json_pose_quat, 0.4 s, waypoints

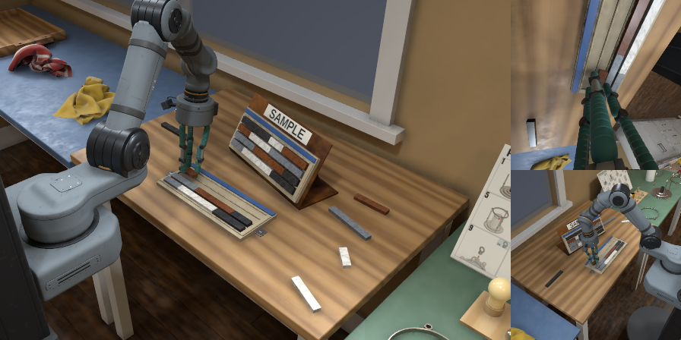R 494 127 45, -18 -1 -98, -49 -87 10, 29. Base. Camera -255 -853 875, 59 57 -57, 70 -71 1
{"arm": {"position": [0.494, 0.127, 0.045], "rotation": [0.027, 0.963, -0.255, -0.086], "gripper": 0.029}, "base": [0.000, 0.000, 0.000]}

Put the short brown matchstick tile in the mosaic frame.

{"arm": {"position": [0.491, 0.129, 0.042], "rotation": [0.024, 0.963, -0.255, -0.083], "gripper": 0.019}}
